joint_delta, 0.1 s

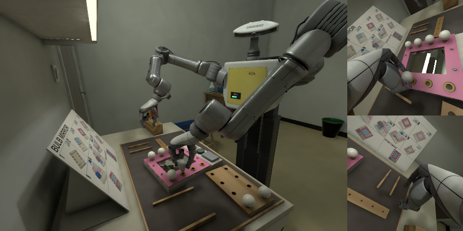R joints 105 75 -115 114 -120 53 -92, 592 -303 120, 0 0 -100, 97 -24 0, 25, tips 14 22 134, 16 79 135, 7 47 80, -11 43 71. L joints 106 44 -135 97 18 6 91, 669 63 81, 0 -1 -100, -52 85 -1, 15, tips 15 -30 134, 17 -73 135, 7 -48 68, -11 -47 60. Torso joints 685. Base. Camera 1000 444 426, -59 -75 -29, -77 63 -5

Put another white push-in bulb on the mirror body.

R500500500500500500500501t500499500i500500500m500500500r500500500 L484510516501495494492485t500483495i502517495m500500500r500501500 B500500500
